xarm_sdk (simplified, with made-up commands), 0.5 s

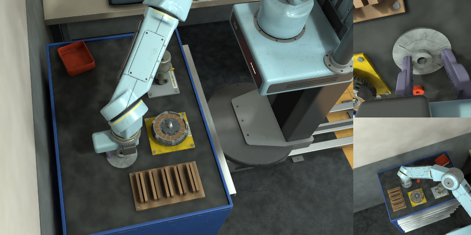R 609 343 18, 1 0 -100, 100 4 1, 39. Camera 653 800 935, -18 -49 -85, -97 23 7
arm.set_servo_cartesian([608.6, 343.3, 18.3, 179.6, 0.3, 92.3])
arm.set_gripper_position(460)

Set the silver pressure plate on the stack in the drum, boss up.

arm.set_servo_cartesian([608.2, 343.6, 18.5, 179.6, 0.3, 91.9])
arm.set_gripper_position(0)
